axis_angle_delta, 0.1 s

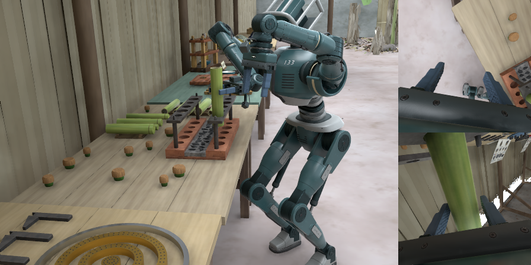R 481 17 1007, 100 0 -2, 0 100 0, 60. L 585 378 1075, 18 -1 -98, 3 -100 2, 77. Base. Camera 1429 1380 1350, -51 -81 -30, -84 54 -5

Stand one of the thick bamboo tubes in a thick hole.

right position: 0.0 0.0 4.4; rotation: -0.32 -0.95 0.00 0.2
left position: 0.0 0.0 0.0
base: 0.0 0.0 0.0
